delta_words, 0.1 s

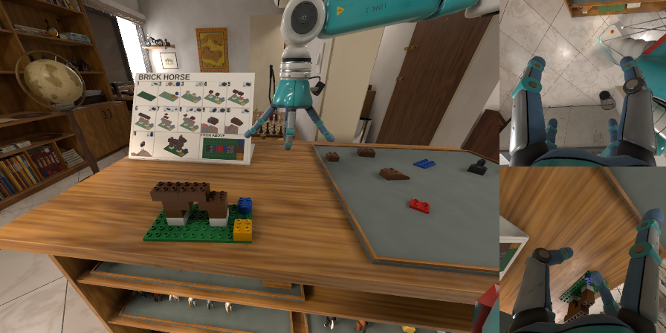R 86 137 392, -1 100 1, -14 1 -99, 42, tips 0 -28 123, 94 0 110, 0 28 123, -92 0 112. L -398 -213 -93, 1 100 0, 82 0 58, 126, tips 0 73 123, 73 0 123, 0 -73 123, -73 0 123. Base. Head -35 28. Camera 1093, 0 46 89, 100 0 0

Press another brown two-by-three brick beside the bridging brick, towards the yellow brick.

R right 49 down 5 away 28 cw 1 open 1i503500497m500500500r496500496 L right 0 B500500500 E500500
